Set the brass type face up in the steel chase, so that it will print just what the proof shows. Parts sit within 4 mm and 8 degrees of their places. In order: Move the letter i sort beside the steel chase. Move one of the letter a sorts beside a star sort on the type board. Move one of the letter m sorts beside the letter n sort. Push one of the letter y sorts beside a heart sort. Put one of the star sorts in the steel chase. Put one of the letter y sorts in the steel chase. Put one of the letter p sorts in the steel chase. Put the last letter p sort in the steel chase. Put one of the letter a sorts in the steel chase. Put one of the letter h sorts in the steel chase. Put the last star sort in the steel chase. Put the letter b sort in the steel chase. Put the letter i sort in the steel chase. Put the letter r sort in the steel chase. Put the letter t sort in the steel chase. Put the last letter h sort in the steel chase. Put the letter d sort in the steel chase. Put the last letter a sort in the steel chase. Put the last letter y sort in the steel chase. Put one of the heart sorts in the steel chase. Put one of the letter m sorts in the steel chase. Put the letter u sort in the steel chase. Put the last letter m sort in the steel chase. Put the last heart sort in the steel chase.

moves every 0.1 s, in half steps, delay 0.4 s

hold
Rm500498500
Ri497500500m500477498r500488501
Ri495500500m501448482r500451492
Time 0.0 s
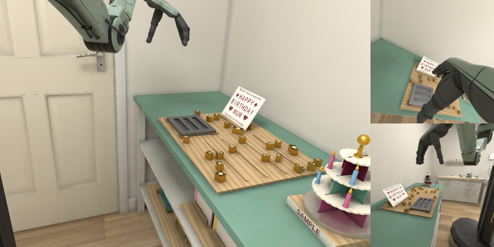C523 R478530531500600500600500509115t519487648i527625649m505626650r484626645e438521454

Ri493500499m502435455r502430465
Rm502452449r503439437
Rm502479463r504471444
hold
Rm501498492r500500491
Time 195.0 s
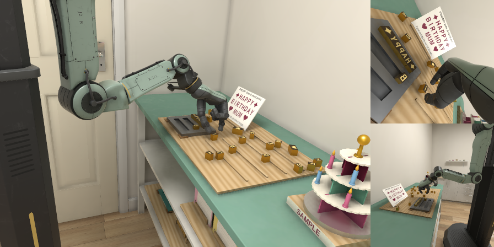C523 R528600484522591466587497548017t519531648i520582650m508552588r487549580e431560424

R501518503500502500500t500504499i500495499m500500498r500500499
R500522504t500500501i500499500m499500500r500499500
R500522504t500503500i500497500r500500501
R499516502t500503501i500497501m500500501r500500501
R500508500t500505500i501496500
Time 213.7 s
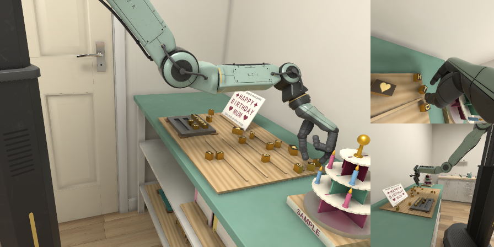C523 R600600438492596473592497461015t519533648i520580650m508553590r487548580e492539440

R501516503t500501500i500498500m499500500r500501500
R500508500501500498500t500503501i500499501m500500501r500500501
Rt499498501i499503501
Rt500504499i500497499m500500499r500500499
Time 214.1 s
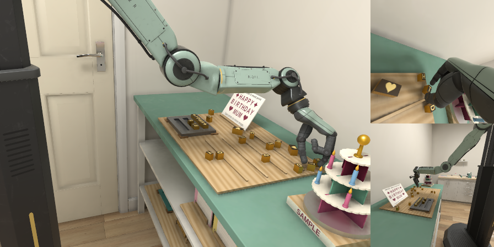C523 R601605439492596473592497461011t520534648i521577649m508553589r487548579e493537441

Rt500509498i501491498m500500496r500500496
Rt500503500i500497500m500500501r500500501
Rt500500501i500501500m500500502r500500501
Rt500504499i500498499m500500501r500500501
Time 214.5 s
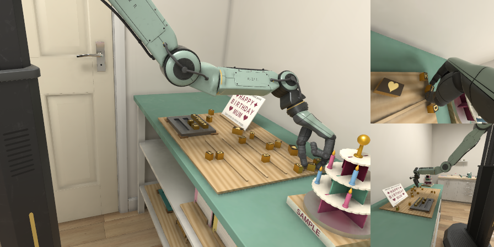C523 R601606439493596473592496461010t520536649i521577650m508553589r487548580e493537441

R500498500t501508497i501493498m500500496r500500496
R500488500t501509497
R497476503t501509498i501491498m500500496r500500496
R486460511498498499500t501508498m500500496r500500497
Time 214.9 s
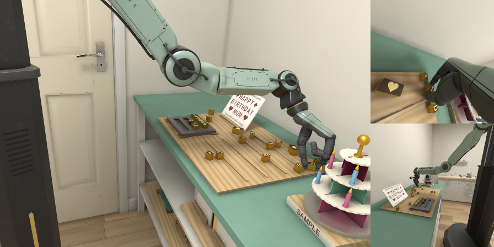C523 R601606439493596474592496461008t519537649i521576649m508553589r487549579e493538441

R472450523498494499500m500500496r500500497
R451454541500488500500i501492498m500500496r500501497
R430466554500484500500m500500496r500501497
R419480564498482499500
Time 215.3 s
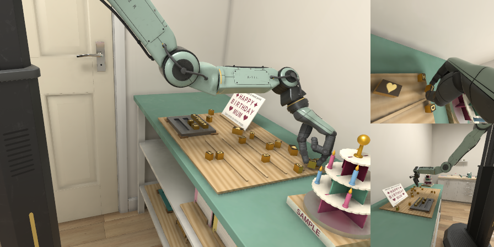C523 R600601440493596473592496462006t520538648i521575650m508553584r487549574e491539441

R414488569498480499500m500500497r500501497
R412494570498480499500
R412496570499480497500m500501497r500501498
R411498572501480498500
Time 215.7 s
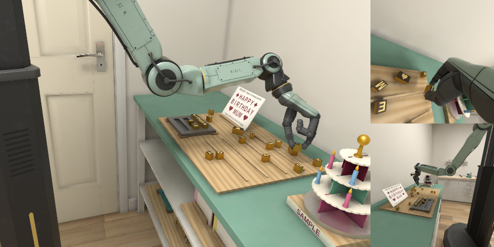C523 R586593451498596472596494473006t520538648i521575650m508553579r487550571e476548442

R411500572500480500500r500501499
R411500572500480500500
R411502572500478500500
R412502570500478500500
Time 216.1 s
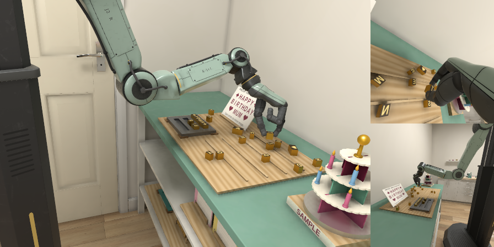C523 R566592467505596472599491488007t520538648i521575650m508554576r487551568e459554441

R412502570500480500500
R411500572501480498500
R411502572503480499500
R411504572502480501500
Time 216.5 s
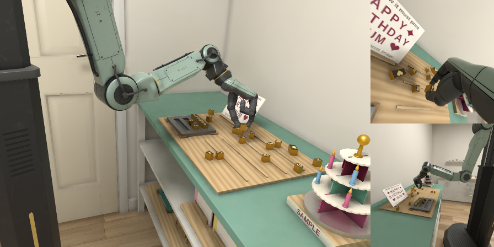C523 R547592482511596472599490504007t520538648i521575650m508554575r487551568e447558438

R412502570500480500500
R412506570501478498500
R413510571503478499500
R425522560502482501500
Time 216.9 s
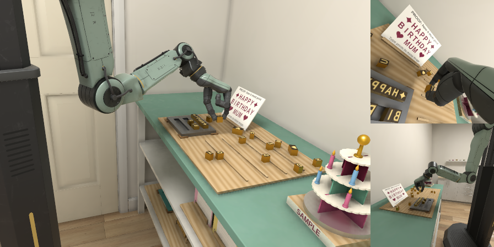C523 R527592498517595475597488519007t520538648i521575650m508554575r487551568e439559435

R442534546502488501500
R465536528502492501500
R486532511
R498522504
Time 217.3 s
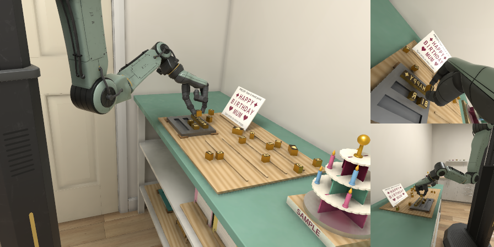C523 R509594512522595478593486534007t520538648i521575650m508554575r487551568e435559433

R500510500
R500502500
hold
hold
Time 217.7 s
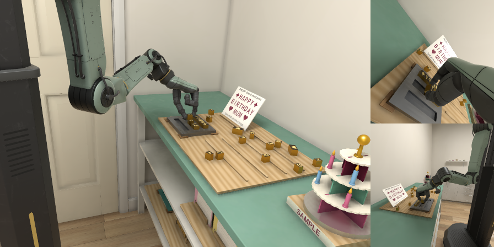C523 R504601516523595479592486537007t520538648i521575650m508554575r487551568e434559433

R499504502
R497508503499498497500
R497508503500498496500
R497506501
R496502498
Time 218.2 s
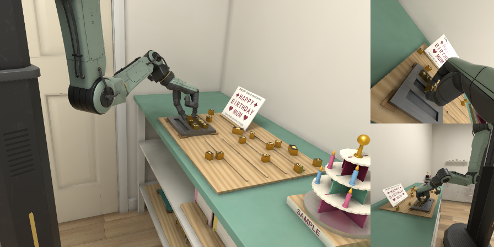C523 R504601516522595480592486537007t520538648i521575650m508554575r487551568e434559432

R496502498
R500502500498500504500
R503504499496500509500
R505504494498500510500
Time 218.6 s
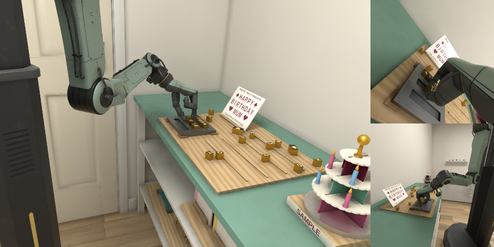C523 R504603516524595480591485538007t520538648i521575650m508554575r487551568e434559432

R508502486498500505500
R509502480
R508502477499502502500
R506502481
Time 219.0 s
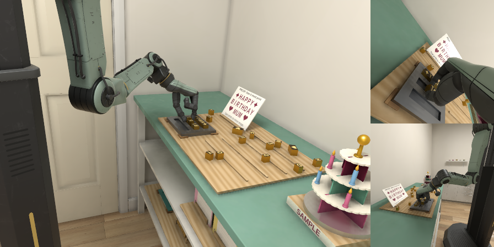C523 R504603516520596478592490538006t520539648i521575650m508554575r487551568e435559433

R505502485500500500500
R502502490
R502502495
R502502496
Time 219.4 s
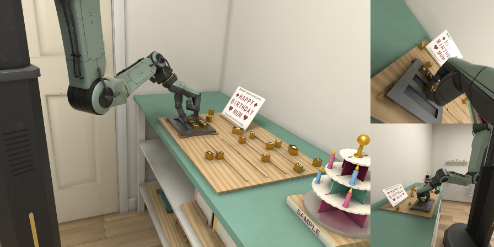C523 R506603512518596477592491537006t520539648i521575650m508554575r487551568e434559431

hold
hold
Rt500505499i501493498
Rt500502500i500498500
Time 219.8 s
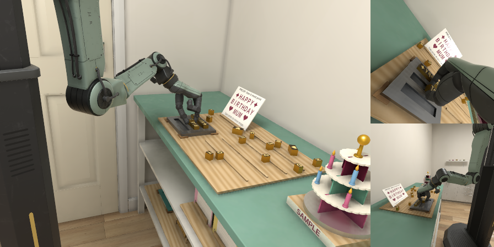C523 R506603510518596478592491537006t520539648i521575650m508554575r487551568e434559430

R498502499t500499500i500501500
hold
R498500499t500498500
R498500499i500499500
hold
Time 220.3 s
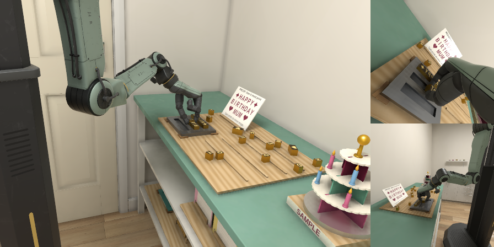C523 R506603510518596477592491537007t520539648i521576650m508554575r487551568e434559430

hold
R501488498i500499499
R504474495500502500500t501499500
R521464487504510502500
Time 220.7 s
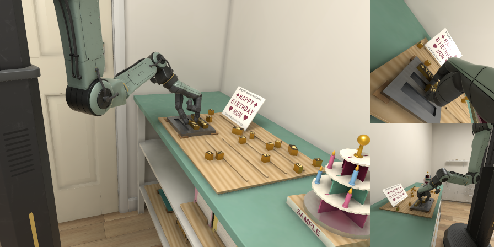C523 R506603510518596477592491537009t520538648i521578650m508554575r487551568e434559430

R543460473505520502500t500498500i500501500m500500502r500499504
R570470452509534504500t500497501i500502501m500499508r500499506
R591484438514544504500m500499506r500499506
R598494432516548503500m500499509r500499507
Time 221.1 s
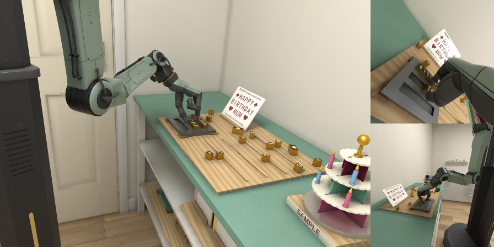C523 R507600509518596478593491536009t520537648i521577649m508554575r487551568e434559431

R599500431515550500500t500499500m500500506r500499506
R599500431514550498500m500500506r500499505
R599500431514550498500
R597502430515550496500m499500502r500499501
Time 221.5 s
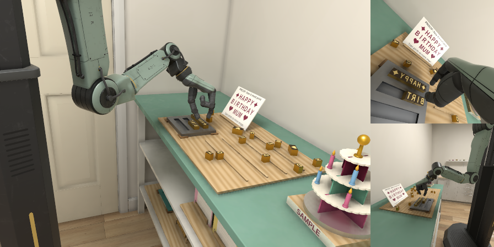C523 R523594499509598483599493508012t520534649i521579650m508553582r487550574e439559435

R597502430514550493500
R597502430513550491500m500500501
R597502432513550491500
R595502431513550491500
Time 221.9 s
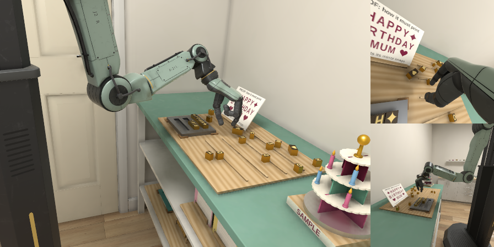C523 R545595484503600493595495470013t520534649i521579650m508552588r487549579e450557439

R594500433512550488500
R596502433508550486500
R596502433508550486500
R588504441507546485500
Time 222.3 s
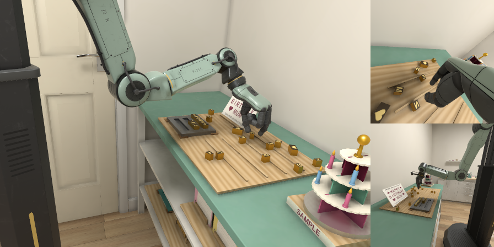C523 R566595469507600502577496436013t520533649i521579650m508552589r487548580e464553442

R581506447507542485500
R571512455504536486500
R559518465502528490500
R542520479501518494500
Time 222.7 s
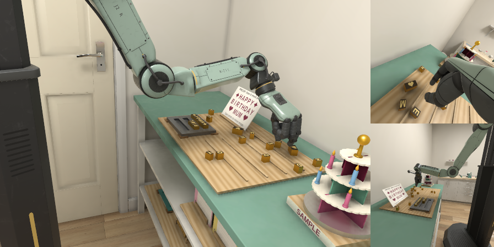C523 R588596454518598506547496412013t520533649i521579650m508552589r487548580e482544444

R523514493500508496500
R509510500
hold
R502500501500500500500
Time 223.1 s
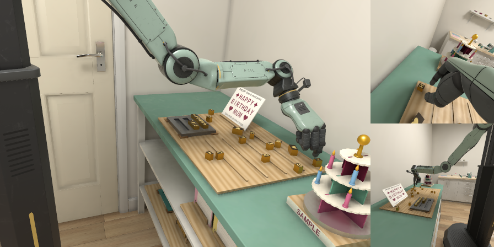C523 R603599445526596503524497403013t520533649i521579650m508552589r487548580e496534446

hold
R500502500
R497502501
hold
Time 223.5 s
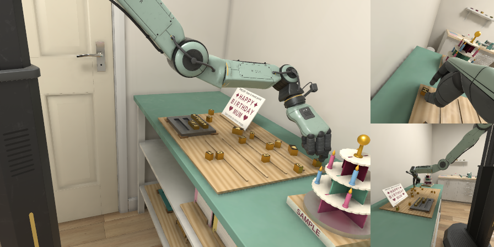C523 R605601445528596503522496402013t520533649i521579650m508552589r487548580e498532446

R503504503t500501500i500499500
R508510506
R513516506
R514520504t500504499i500495499m500500499r500500499
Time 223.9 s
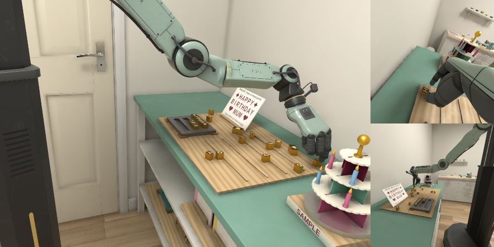C523 R605601445528596503522496402013t520533649i521579650m508552589r487548580e498532446

R508518501t500501500i500498500m499500500r500500501
R504510502501498498500t499504500i500495500r500500501
Ri500496500m500500501r500500501
R500500500t500504500i501494500
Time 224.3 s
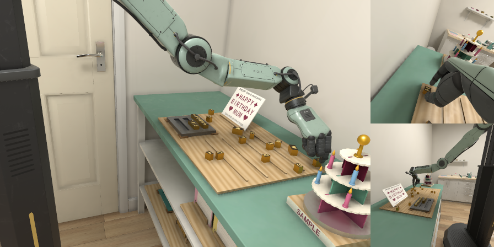C523 R607604446527596503522496402012t520534649i521578650m508552589r487548580e502528448

Rt500504500i501494500
Rt500501500i500499500
Rt500503499i500497498m500500499r500500499
Rt501507498i501493497m500500497r500500497
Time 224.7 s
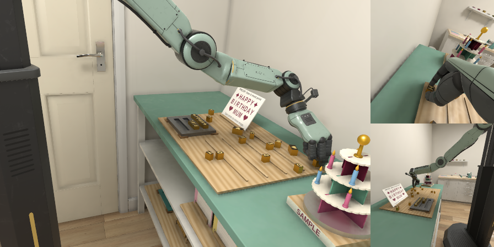C523 R608606446528596503523497403005t519538649i521573650m508552589r487548580e503527448

Rt501510497i502490497m500499496r500500496
R500494500m500500496
R500482500m500500496r500500496
R497470503500496500500m500500496
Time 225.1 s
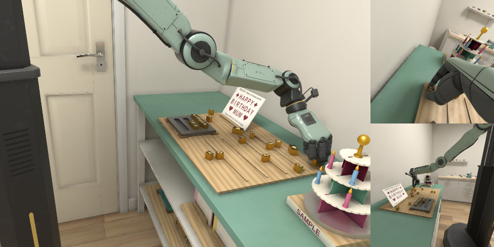C523 R608606446528596503523497403003t519539649i521571650m508552589r487548580e503527448

R488462508499490502500m500500496r500500497
R478464514500482500500m500500496r500501497
R471472520500474500500
R466478522499470502500m500500496r500501497
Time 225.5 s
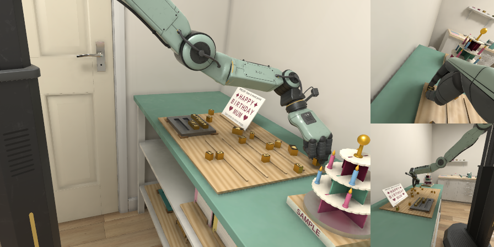C523 R608603446528596503523497403002t519540648i522570650m508552584r487548575e501529447

R465480524500466500500
R458484529500460500500t502509498m500501497r500501497
R447488535499450502500
R438492540499444502500
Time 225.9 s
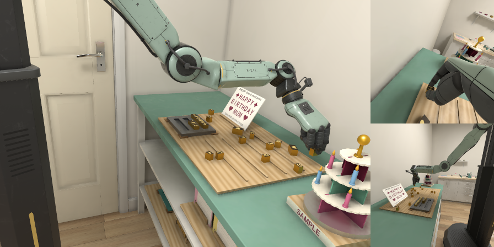C523 R602596450526596507538497408002t519540648i522570650m508552580r487549572e489540444

R434494545500438500500m500501499r500502499
R432496548500434500500
R432498548499434502500
R431498550499432502500
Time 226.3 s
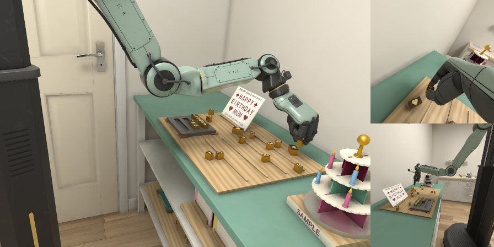C523 R592593457521597515567496426002t520540648i522570650m508553576r487550568e473550439

R431498552499432502500
R431500552500434500500
R431500552500434500500
R431500552499432502500
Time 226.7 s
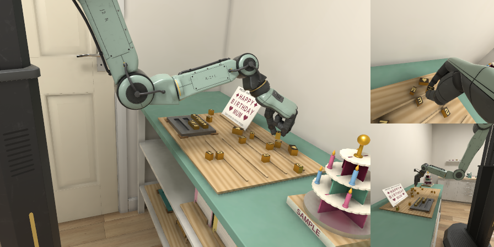C523 R576592468512597521594496467003t520540648i522570650m508554576r487552568e458556434

R431500552501432503500
R431502552501432503500
R430502554499432502500
R430500554499434502500
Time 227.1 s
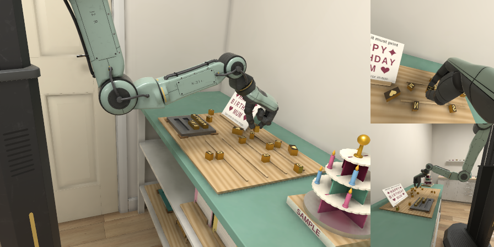C523 R560592479500598522598495518003t520540648i522570650m508554576r487552568e450558431

R430500554499434502500
R429502556501432503500
R429502556501432503500
R429502556500432500500
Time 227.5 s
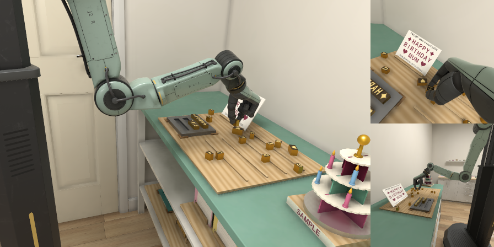C523 R543592491490598518577496564003t520540648i522570650m508554576r487552568e450558431

R429502556500434500500
R427504555499434502500
R426508557499432502500
R432514553502438501500
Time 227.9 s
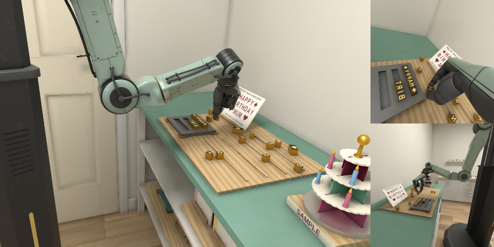C523 R527592502484598510535496594003t520540648i522570650m508554576r487552568e454557435

R441526544501448503500
R457532531499462502500
R480532515499482502500
R494526504
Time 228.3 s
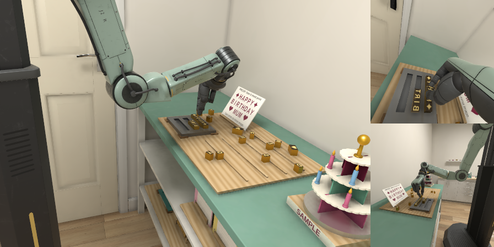C523 R511593514483598500484497599003t520540648i522570650m508554576r487552568e458554442

R500516500502500501500
R501506498
hold
R500500500
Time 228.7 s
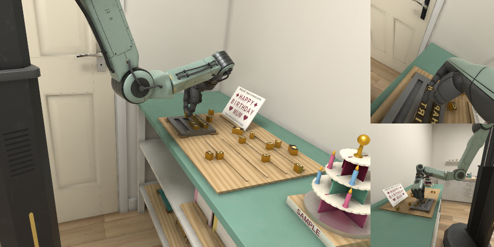C523 R503600519482598496462497593003t520540648i522570650m508554576r487552568e460553445

hold
hold
R503500499497506501500
R504502500497512501500
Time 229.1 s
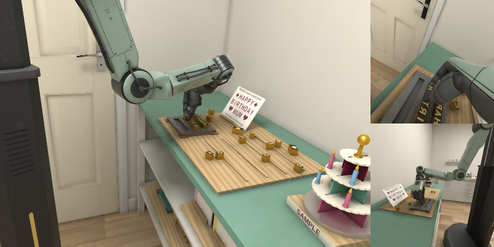C523 R503601519482598497462496593003t520540648i522570650m508554576r487552568e460553445

R504504500498510499500
R500504500
R498502499
R498502499t503509497i501491497
R500502500498500504500
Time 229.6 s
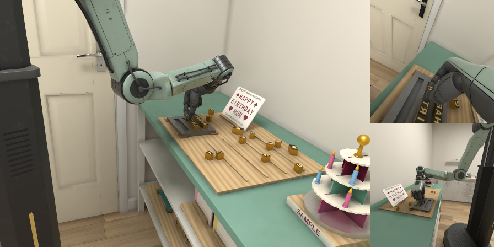C523 R504602519482598497467497595003t520540648i522570650m508554576r487552568e459554444

R502504501498500510500
R504504502498500510500
R504504502497500507500
hold
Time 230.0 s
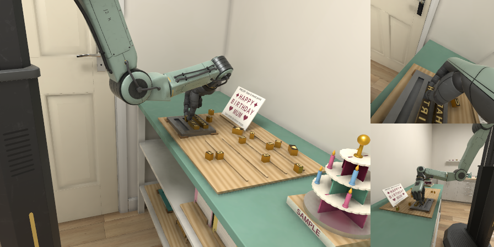C523 R503603519482598496468498595003t520540648i522570650m508554576r487552568e459554444

hold
hold
Rt500505499i500496499
Rt501500500i500499500
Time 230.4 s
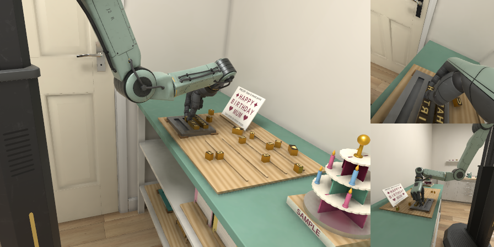C523 R504603519475597494468498595003t521540648i522570650m508554576r487552568e462553446

Rt500499500i500501500
hold
Rt500499500i500501500
Rt500499500i500501500
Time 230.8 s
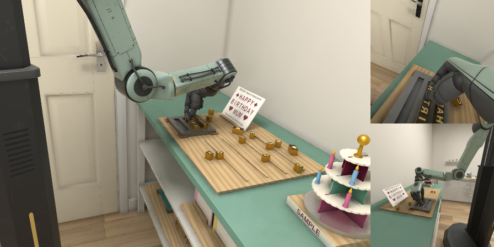C523 R504603519476597494468498595003t521540648i521570650m508554576r487552568e462553446

Rt501498500i500502500
Rt500499500
Ri500503500m500500502r500499503
Ri499502500m500496505r500498506
